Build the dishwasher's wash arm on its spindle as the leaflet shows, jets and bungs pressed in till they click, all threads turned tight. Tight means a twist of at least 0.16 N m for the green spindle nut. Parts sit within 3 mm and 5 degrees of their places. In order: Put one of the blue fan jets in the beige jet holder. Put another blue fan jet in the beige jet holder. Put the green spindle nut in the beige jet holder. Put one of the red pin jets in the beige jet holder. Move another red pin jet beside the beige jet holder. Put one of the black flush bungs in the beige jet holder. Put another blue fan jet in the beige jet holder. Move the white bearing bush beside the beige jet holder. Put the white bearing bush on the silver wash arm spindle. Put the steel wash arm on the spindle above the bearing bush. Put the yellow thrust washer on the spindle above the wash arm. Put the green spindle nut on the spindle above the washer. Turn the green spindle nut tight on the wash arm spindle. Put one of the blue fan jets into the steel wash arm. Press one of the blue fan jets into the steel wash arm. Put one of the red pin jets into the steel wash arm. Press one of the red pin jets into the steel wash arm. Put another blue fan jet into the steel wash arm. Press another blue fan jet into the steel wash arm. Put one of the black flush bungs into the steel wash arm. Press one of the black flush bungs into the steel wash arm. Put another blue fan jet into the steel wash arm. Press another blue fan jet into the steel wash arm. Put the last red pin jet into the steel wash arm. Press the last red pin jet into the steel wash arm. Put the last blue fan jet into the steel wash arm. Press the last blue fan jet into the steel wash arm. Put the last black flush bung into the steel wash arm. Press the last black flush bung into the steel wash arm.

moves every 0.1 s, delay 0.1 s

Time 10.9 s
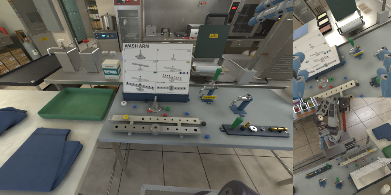C540 R594508336504563577589533468126t518426647i518574647m482574647r482426647e527473218 E503541

hold
B500499503
B500497509
B500493519
B500489529
B500485539
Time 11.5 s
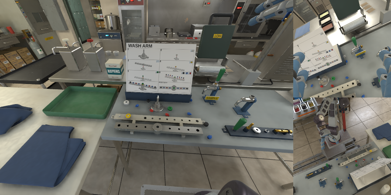C540 R594508336504563577589533468126t518426647i518574647m482574647r482426647e527473218 E503541

B499482547
B498479555
B498476562
B497474569
B494473575
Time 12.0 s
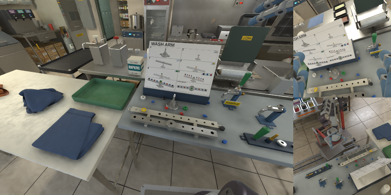C540 R594508336505563577589533468126t518426647i518574647m482574647r482426647e527473218 E503541

B493473580
B492472583
B490473585
B488474586
B487475586
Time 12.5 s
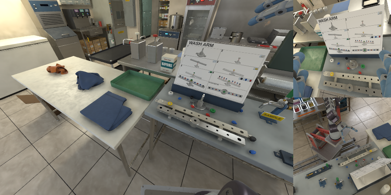C540 R594508336505563577589533468126t518426647i518574647m482574647r482426647e527473218 E503541

B486477585
B486480582
B487483579
B487485574
B488488569
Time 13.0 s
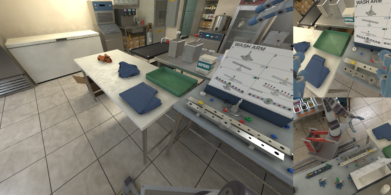C540 R594508336505563577589533468126t518426647i518574647m482574647r482426647e527473218 E503541

B489490562
B490492555
B492494547
B494495538
B495497528
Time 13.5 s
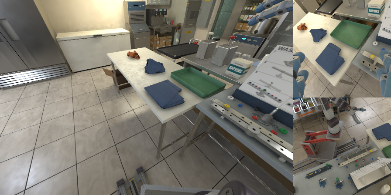C540 R594508336505563577589533468126t518426647i518574647m482574647r482426647e527473218 E503541

B496499519
hold
hold
hold
hold
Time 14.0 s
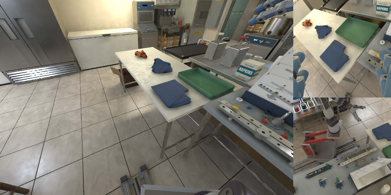C540 R594508336504563577589533468126t518426647i518574647m482574647r482426647e527473218 E503541

E499500
E486498
E458495
E425491
E398489
E389488
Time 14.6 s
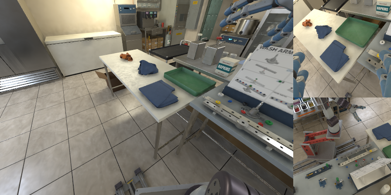C539 R567508353486563576594533490126t518426647i518574647m482574647r482426647e529474223 E490539

E401489
E432492
hold
hold
hold
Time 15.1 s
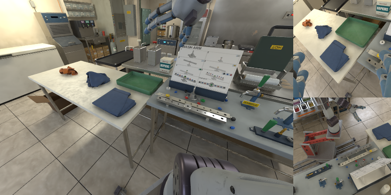C536 R521509367460563567591533523126t518426647i518574647m482574647r482426647e531474232 E469537

hold
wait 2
R503505504499501499500t500501500i500499500m500499500r500501500
R508511509498503498500t500504500i500496500m500496500r500504500
R513518515496505498500t500508500i500492500m500492500r500508500
R517523518495507497500t500510500i500490500m500490500r500510500
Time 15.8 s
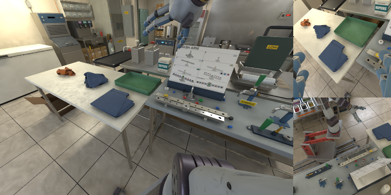C536 R523512369463565566593532521126t518429647i518571647m482571647r482429647e531473235 E469537

R522529522495508496500t500510500i500489500m500489500r500511500
R526532523495509495500t500508500i500490500m500490500r500511500
R529535524494510494500t500506500i500489500m500489500r500511500
R531536523494510494500t500505500i500489500m500489500r500511500
R533536521495510494500t500506500i500489500m500489500r500511500
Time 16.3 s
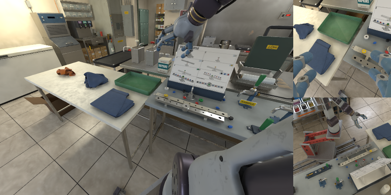C536 R536528380478574564597526503097t518442647i518555647m482555647r482446647e533469250 E469537

R536535519496510494500t500507500i500489500m500489500r500511500
R538534517496510494500t500508500i500489500m500489500r500511500
R539533515496510494500t500508500i500496500m500496500r500504500
R541532511496510494500t500508500i500496500m500496500r500504500
R543531508497510494500t500509500i500497500m500497500r500503500
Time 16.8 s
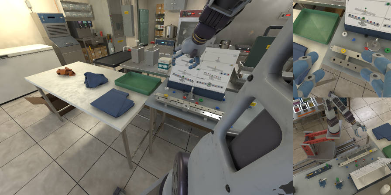C536 R555546389496580560598516485072t518453647i518541647m482541647r482459647e535467266 E469537

R544530506497511495500t500499499i500496499m500496499r500504499
R545529503497511496500t500508499i500481497m500481497r500519497
R546528500497510496500t500502500i500499500m500499500r500501500
R547527497497510496500t500505500i500496500m500496500r500503500
R546525494498510496500i500508501m500508501r500492501
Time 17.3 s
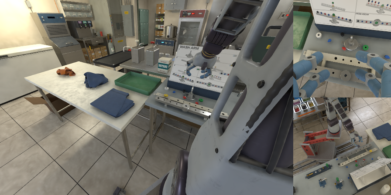C536 R579561391513583554594507467054t518461646i518531646m482531646r482469646e540467279 E469537

R546524491498510496500r500495500
R542521489498509497500
R538519490498508497500
R530514490499507498500
R523511492499505498500
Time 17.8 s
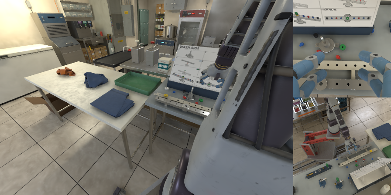C536 R600572386525584549588501453059t518462646i518537647m482537647r482462646e546468287 E469537

R513506494499503499500
hold
hold
hold
R504506502497497499500t500502500i500498500m500498500r500502500
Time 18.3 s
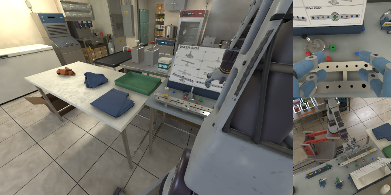C536 R605574384527584547587500450060t518462646i518538646m482538646r482462646e547469288 E469537

R508513505493492498500t500505500i500495500m500495500r500505500
R512519507489487497500t500508500i500491500m500491500r500508500
R512521507487484497500t500510500i500489500m500489500r500511500
R513523508485479496500t500511500i500488500m500488500r500512500
R513524508484475496500t500503499i500495499m500495499r500504499
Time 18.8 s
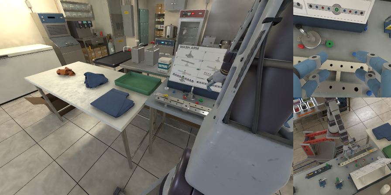C536 R610582387522590538594490469042t518471647i518529647m482529647r482471646e555472299 E469537

R514525508483472497500t500511497i500484495m500484495r500516496
R513525507484471498500t500501500i500499500m500499500r500501500
R513525506485470499500t500503501i500499501m500499501r500502501
R512524506485470499500t500504499i500494499m500494499r500506499
R513525506486470500500t500514495i500479492m500479492r500520492
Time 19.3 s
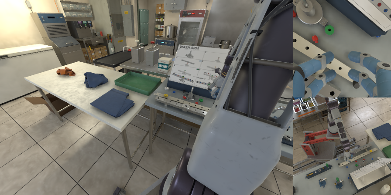C536 R616595390511597520596485523027t518478646i518521646m482521646r482479646e566481315 E469537

R513525505487471502500t500500501i500499500m500499500r500501500
R514524504489474503500i500508503m500508503r500492503
R513522504491478503500r500487505
R512519503494483503500
R510516502496488502500
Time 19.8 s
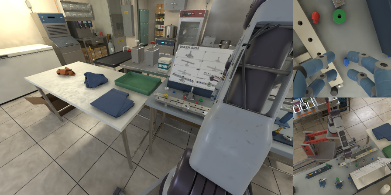C536 R622607392501600503575497566024t518479647i518520646m482520646r482480646e577492327 E469537

R506509501498494501500
hold
hold
hold
hold
R500510501499505500500
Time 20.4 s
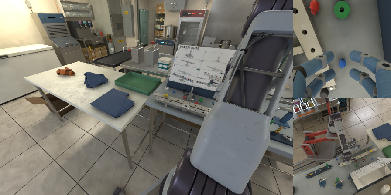C536 R624611392500600501570500571026t518479647i518521647m482521647r482479646e578494329 E469537

R500520502499509500500
R500524502
R500518500
R500513500
R500508500
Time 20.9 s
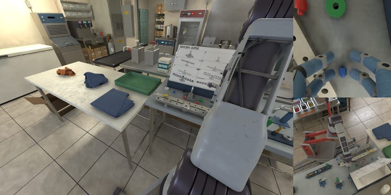C536 R624620393500600500575501566026t518479647i518521647m482521647r482479646e581498332 E469537

R500504500
hold
hold
Rt500504500i500497500m500497500r500503500
Rt500506499i500495500m500495500r500504500
R500500500500501500500t500506500r500504500
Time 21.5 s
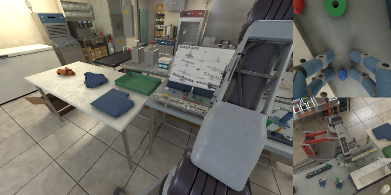C536 R624621393500600500575500566021t518482647i518519647m482519647r482481646e581499333 E469537

Rt500504500i500495500m500495500r500504500
Rt500501499i500498499m500498499
Rt500505498i500492498m500492498r500508498
R500496499t500501500i500499500m500499500r500502500
R499488498t500502500i500498499m500497499r500503499
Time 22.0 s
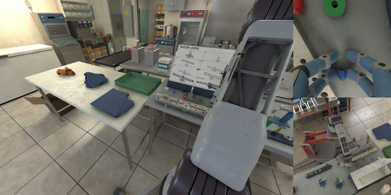C536 R624620392500600500576500565008t518488645i518512645m482515646r482485646e581499333 E469537

R497483491500503500500t500503499i500495498m500493497r500507497
R494483480501509500500t500498501i500501501m500499500r500502500
R492489473501512500500t500498501
R492497472500512500500i500504502
R494506479499508501500
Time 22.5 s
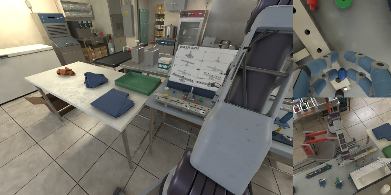C536 R621614383500600501584500554010t518487647i518513646m482515647r482485647e577491325 E469537

R497510489m500498500r500502500
R499510497500501500500
R500506500r500503500
Rm500497499r500503499
hold
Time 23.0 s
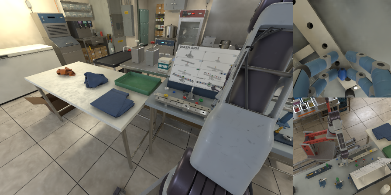C536 R621618380500600500586500551012t518486647i518514647m482515647r482485647e578491324 E469537

R500500500
Rt500497500i500503500m500500499r500500499
Rt500493500i500507500m500505499r500495499
Rt500490500i500510500m500509499r500491499
Rm500509500r500491499
Rm500506500r500494500
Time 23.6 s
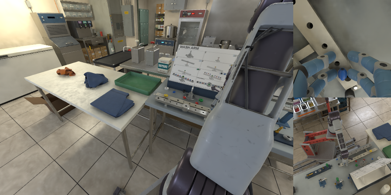C536 R621618380500600500586500551026t518479647i518521647m482520646r482480646e578491324 E469537

hold
R500495500t500497500i500503500m500503501r500497501
R500487500t500494500i500506500m500506501r500494501
R501478501501499500500t500491500i500509500m500509500r500491500
R503473502502497499500t500490500i500511500m500511500r500489500
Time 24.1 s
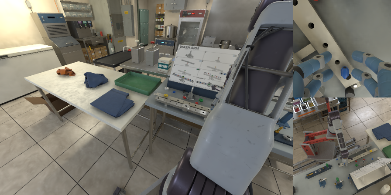C536 R621614380500600501586500551039t518472647i518527647m482527647r482473647e576489322 E469537

R504469502502494498500t500489500i500512500m500511500r500488500
R505467502502492497500t500489500i500512500m500512500r500488500
R507467503502492497500t500488500i500512500m500512500r500488500
R509468505503491497500t500488500i500512500m500512500r500488500
R512471507502490497500t500488500i500512500m500512500r500488500
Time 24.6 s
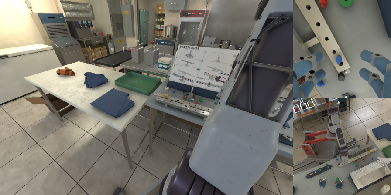C536 R624598382504600505579494560073t518455647i518544647m482544647r482456647e572483316 E469537

R516474510502489497500t500489500i500512500m500512500r500488500
R521480513501489497500t500492500
R525487515500489497500
R528494517499489498500
R529499517499489498500
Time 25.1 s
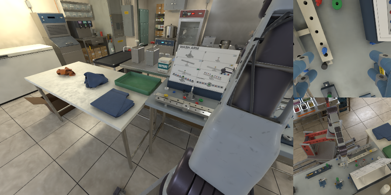C536 R634587388507599508566489575099t518442647i518557647m482557647r482443647e575486318 E469537

R529503517499489499500
R527508517499489499500
R525515516498489500500
R521521513497489500500
R517526510496489501500
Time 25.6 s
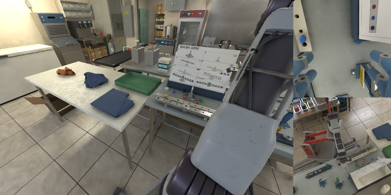C536 R648591396506600507549491586099t518442647i518557647m482557647r482443647e586497327 E469537

R512530508495490502500
R509532506495491503500
R507531505496492503500
R506527503497493503500
R505522503498495502500
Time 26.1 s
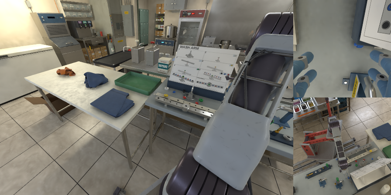C536 R653607400501600499534500594099t518442647i518557647m482557647r482443647e594510335 E469537

R503514502
R501506501
R500501500500500500500
hold
hold
R501506501
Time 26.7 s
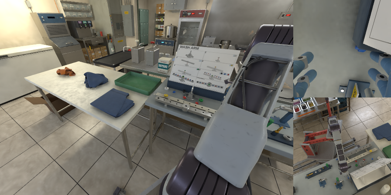C536 R654612400499600498531502595099t518442647i518557647m482557647r482443647e595513336 E469537

R502512503499500500500
R503516504
R503515504
R503512504
R501510503
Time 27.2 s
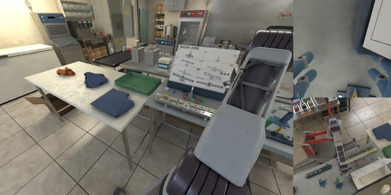C536 R655618402499600497531503595099t518442647i518557647m482557647r482443647e597518339 E469537

R500507500
R499503498
R498501495
R496500492
R496500490
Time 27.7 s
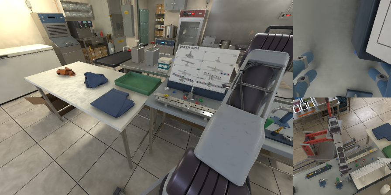C536 R655620401499600497531503595099t518442647i518557647m482557647r482443647e597517338 E469537

R495500490
R495500490
R495499490
R496501490
R495500489
